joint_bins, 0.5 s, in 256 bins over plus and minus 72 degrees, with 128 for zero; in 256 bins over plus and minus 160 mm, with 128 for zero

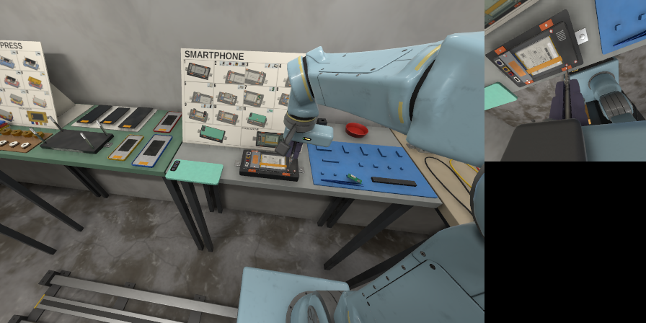R joints -8 -2 12 110 -25 85 6, 384 116 99, 1 -1 -100, -18 -98 1, 7. Torso joints 258. Base. Head 8 46. Camera 19 196 427, 69 10 -72, 14 -99 0

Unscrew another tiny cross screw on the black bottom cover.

126 127 125 129 129 128 33 0 128 128 128 128 128 128
